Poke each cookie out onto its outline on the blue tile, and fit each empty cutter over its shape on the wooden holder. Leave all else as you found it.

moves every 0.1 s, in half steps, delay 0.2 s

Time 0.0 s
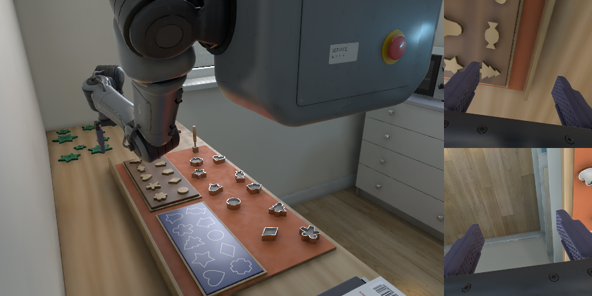C522 R524577536500600500411500454094e589481513 L413599499500600500411500454094e456562427

hold
R500496500 L500496500
R500484500e500484500 L500484500e500484500
R500468500e500468500 L500468500e500466500
R500456500e500458500 L498454502e500458500
R500452500e502456500 L500452500e502458502
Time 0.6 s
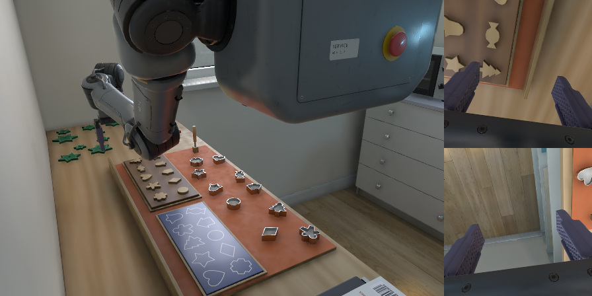C522 R524576536500600500411500454094e589480513 L413597499500600500411500454094e456561427

R500454500e500456500 L500454498e502458502
R500456500e500458500 L500456500e500458502
R500458500e500458500 L500458500e500460500
R500460500e500460500 L500462500e500460500
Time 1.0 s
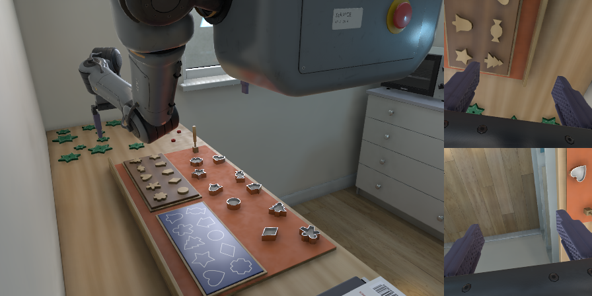C522 R524564536500600500411500454094e589470513 L413585499500600500411500454094e456551427

R500462500e500462500 L500464500e500460500
R500464500e500462500 L500462500e500462500
R500470500e498464500 L500468500e497464497
R500482500e498476502 L500484500e497472495
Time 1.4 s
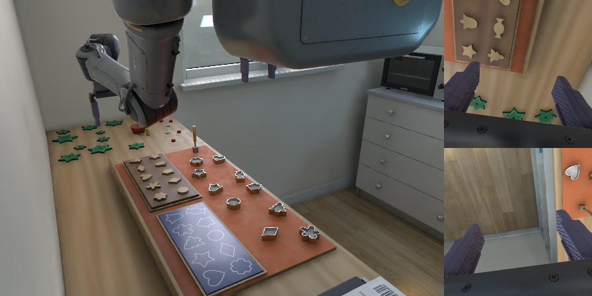C522 R524556536500600500411500454094e589461513 L413578499500600500411500454094e456542427

R500496500
hold
hold
hold
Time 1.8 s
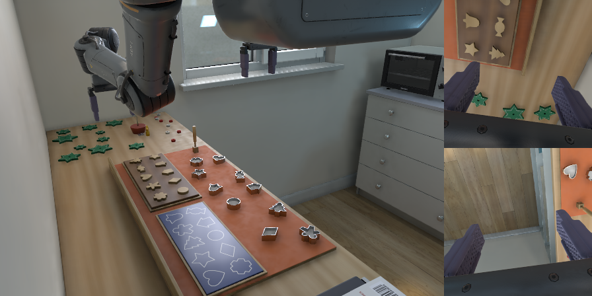C522 R524552536500600500411500454094e589456513 L413573499500600500411500454094e455536427

hold
B500498503
B501492510
B501484520
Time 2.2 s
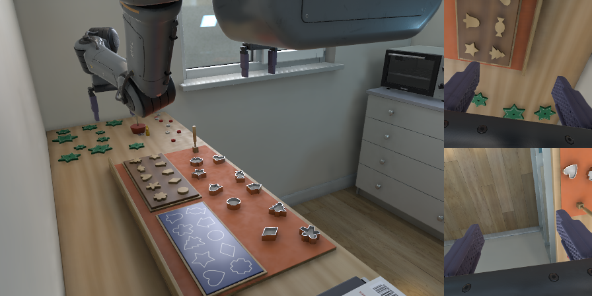C522 R524552536500600500411500454094e589456513 L413573499500600500411500454094e455536427

B502477530
L502500500 B503470539
B504463548
B504457555
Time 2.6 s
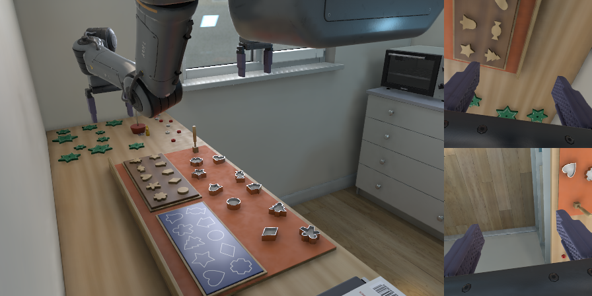C522 R520552539500600500415500448094e587456519 L412573494500600500415500448094e459536426

B505452562
B506447567
B507444572
B507442576
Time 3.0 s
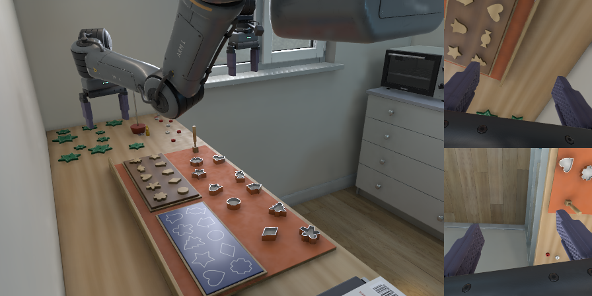C522 R511552547500600500425500434094e580456537 L413573483500600500425500433094e470536424

B508440578
B508440578
B508440577
B507442575
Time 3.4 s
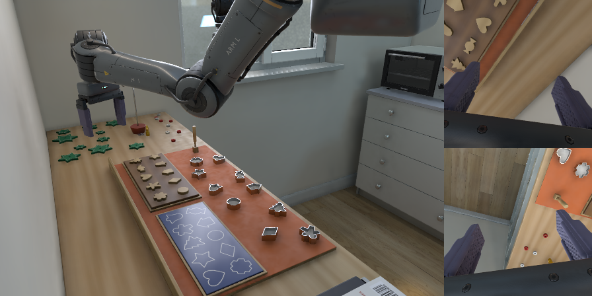C522 R496552553500600500443500418094e566456560 L416573468500600500443500418094e485536424

B507444573
B507448568
B506452562
B505457556
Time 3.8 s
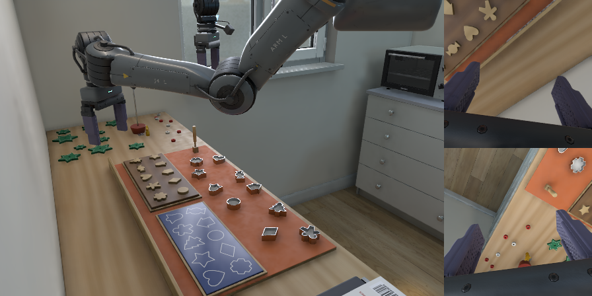C522 R481552556500600500464500407094e547456579 L422573455500600500464500407094e500536428

B504462549
B503469540
B502476531
B501484521
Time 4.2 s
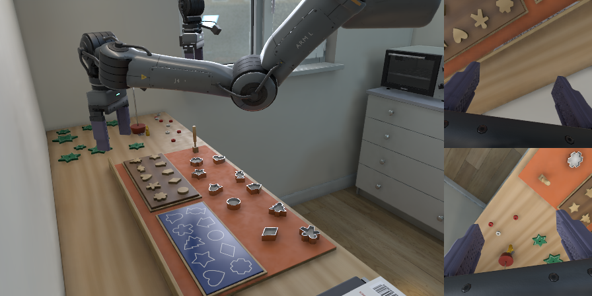C522 R469552556500600500479500402094e530456591 L428573446500600500480500402094e510536433

B500492512
hold
hold
hold
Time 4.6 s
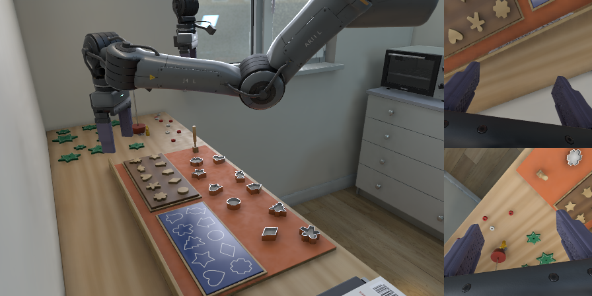C522 R466552555500600500485500401094e522456594 L431573443500600500485500401094e514536436

hold
hold
R511510504500492500462 L503502514503504514460
R526522509502482502500 L510506535506508527460
R551542520505466503500 L529514567509514533460
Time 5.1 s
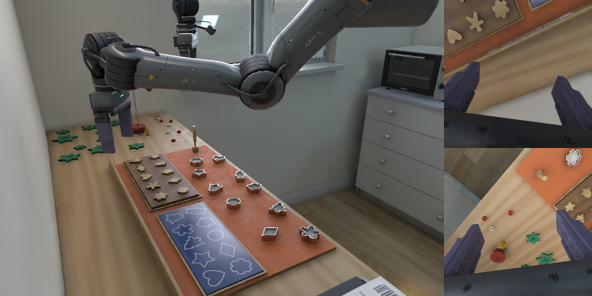C522 R466552555500600500485500401094e522456594 L431573443500600500485500401094e514536436

R571558526507452505500 L539516596511522534500
R582570529507446505500 L549520612512526528500
R584572529507442505500e548542551 L551520614510528518460
R584570529508442507500e554558552 L553518615506528511462
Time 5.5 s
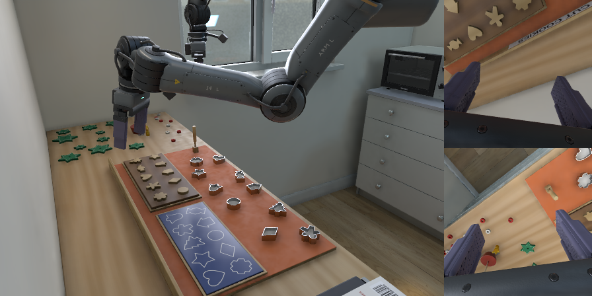C522 R476561559497600503510504401086e527459600 L436575457477597508474501403086e528546437

R582570529508442507500e558556549 L555520613506526507500
R582570529507442505500e567554545 L557522613503526503500
R582568527507444505500e571550544 L557522611500528500500
R571558524507452505500e569548536 L557520613500528498500
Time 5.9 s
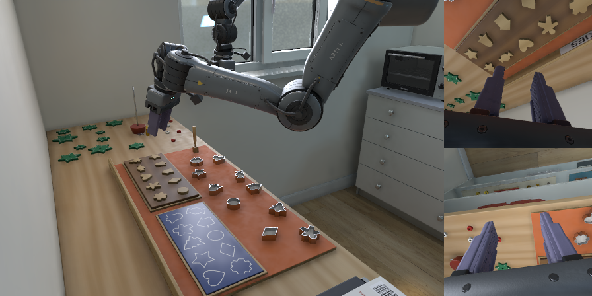C522 R495577566491599507552511415056e539469611 L449580483469593519454503411033e537550434

R555544519505462505500e560534524 L557518611498526498500
R535530513502474502500e540518516 L558520608495526497500
R516514507502486502500 L556520607495526497500
R503504503 L546518592496522499500
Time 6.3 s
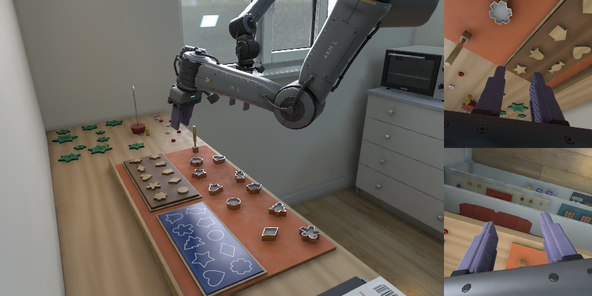C522 R509589570485599507577516438056e554480619 L460584505473594523439502421033e536549438

L538514572496518499500
L524508544498510498500
L511502522500504500500
L504502507
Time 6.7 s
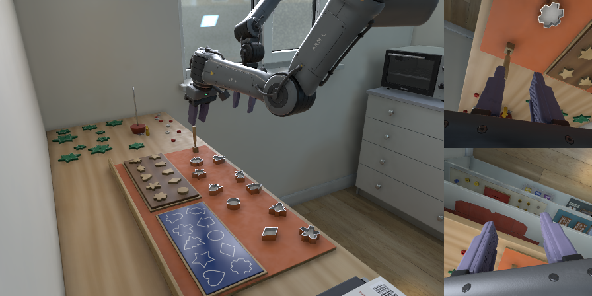C522 R513592572484598507582518445056e556481620 L472588527479595523426500433033e532545445

hold
hold
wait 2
L493516508500502500492
L485534517
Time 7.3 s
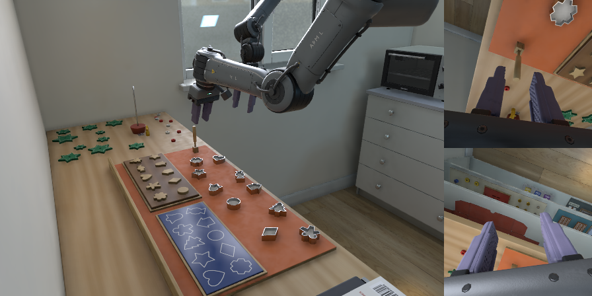C522 R513592572484598507582518445056e556480620 L474589531480595524424500436033e531544446

R500500500 L475550528
L470558531
L476544523502498500500
L486524513
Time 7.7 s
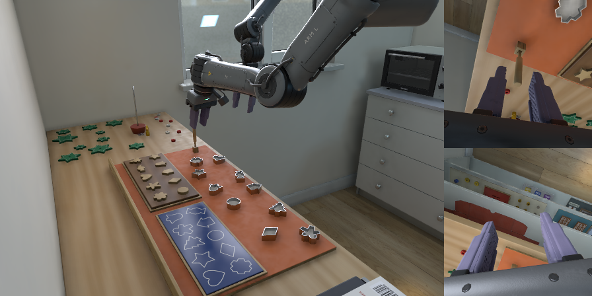C522 R513592572484598507582518445056e556481620 L471596535480595523423500436025e526541448

L495510507
hold
L500500498
hold
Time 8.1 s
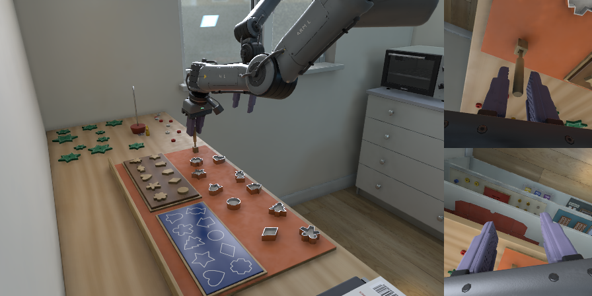C522 R513592572484598507582518445056e556481620 L467603538480595524424500435025e523537451

hold
hold
L500500500500500500474
hold
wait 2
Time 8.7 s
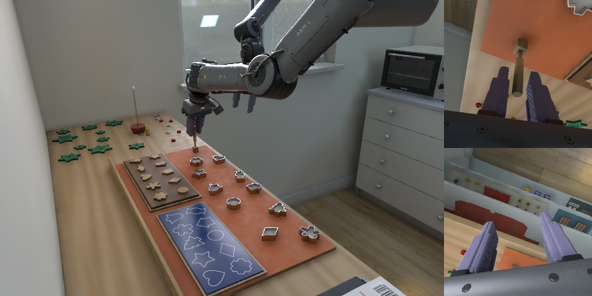C522 R513592572484598507582518445056e556481620 L467603538480595524424500435025e523537451

hold
hold
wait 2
Le485492499
L500500502e471480498
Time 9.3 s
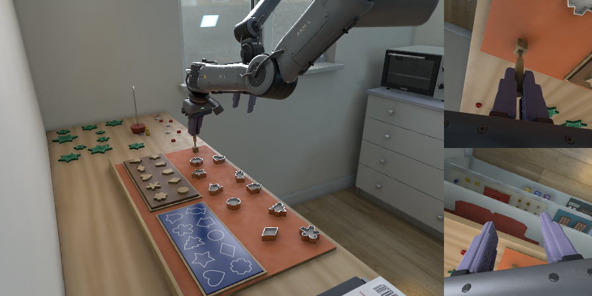C522 R513592572484598507582518445056e556481620 L467603538480595524424500435011e523537451

Le465474499
Le465470499
Le465468499
Le465466501
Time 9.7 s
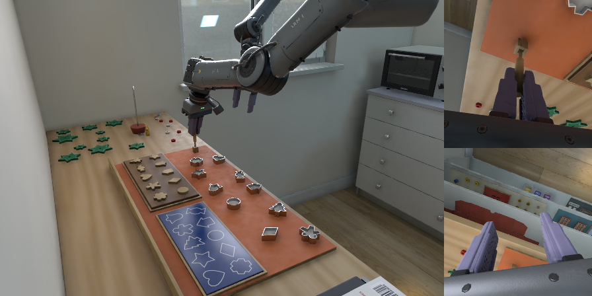C522 R513592572484598507582518445056e556481620 L467603538480595524424500435011e518533450

Le468466503
Le471464506
Le471462508
Le473462508
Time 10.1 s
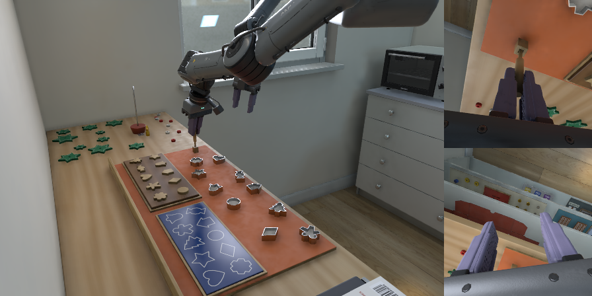C522 R513592572484598507582518445056e556481620 L467603538480595524424500435011e510526451

Le477462509
Le480462510
Le480462512
Le483462514
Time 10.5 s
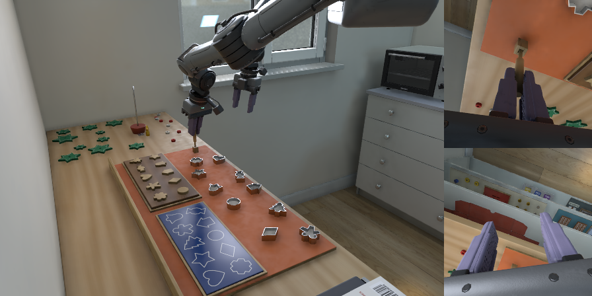C522 R513592572484598507582518445056e556481620 L467603538480595524424500435011e504518452

Le485462514
L502494500
L502484500e490482500
L500470500
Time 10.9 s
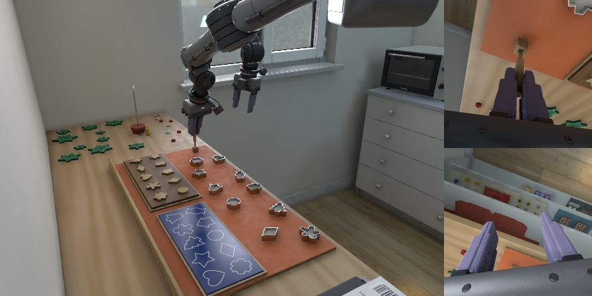C522 R513592572484598507582518445056e556481620 L467603538480595524424500435011e500509455

L500460500
L503456493498506500500
L507454486498512500500
L519454463498518498500
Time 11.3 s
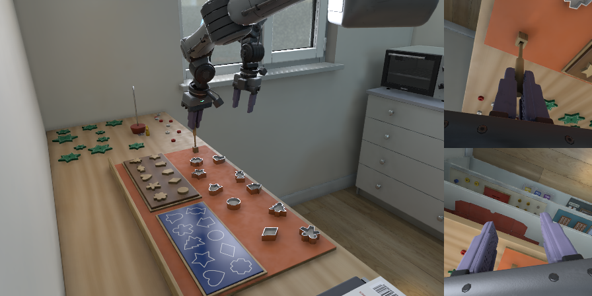C522 R513592572484598507582518445056e556481620 L467597538480595524424500435011e498505454

L532456432498526498500
L541464413496530499500
L544474409495530497500e473480405
L546482408495530497500e482482406
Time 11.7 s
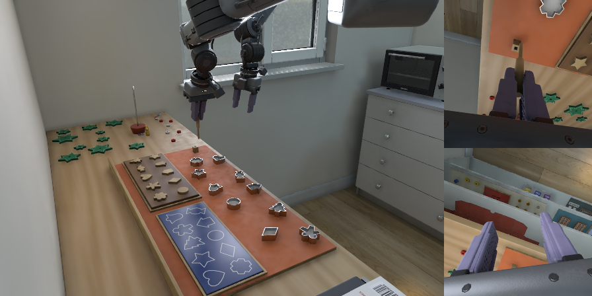C522 R513592572484598507582517445056e556481620 L473585527484595525414499449011e491501441

L547488404495530497500e490488406
L547492406497530497500e496490407
L547494404496530499500e501488410
L547496404496530499500e502476416
